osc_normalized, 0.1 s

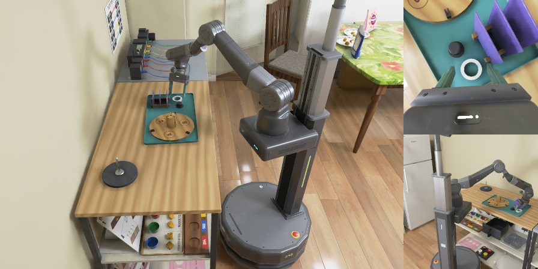R 354 -570 44, 28 32 -90, 75 -66 0, 76. Base. Camera 834 1045 1089, -29 -72 -63, -93 37 0

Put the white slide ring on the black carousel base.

[-0.001, -0.003, -0.025, 0.000, 0.000, 0.000, -0.38, 0.000, 0.000, 0.000]
